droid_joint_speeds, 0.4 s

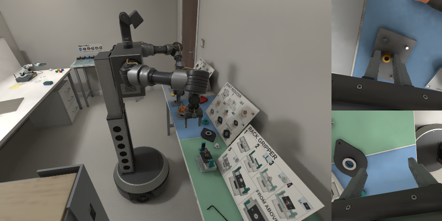R joints 100 42 -125 122 -62 -9 -105, 421 -295 116, 0 0 -100, -100 -3 0, 81. L joints 86 22 -124 112 -57 -16 5, 413 184 29, 0 0 -100, 14 -99 0, 25. Torso joints 797. Base. Camera 167 -1154 818, 8 83 -55, 99 -12 -4

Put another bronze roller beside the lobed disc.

[0.00, 0.00, 0.00, 0.00, 0.00, 0.00, 0.00, 0.26, 0.00, 0.00, 0.00, 0.00, 0.00, 0.00, 0.00, 1.00, 0.000, 0.000, 0.000, 0.000]
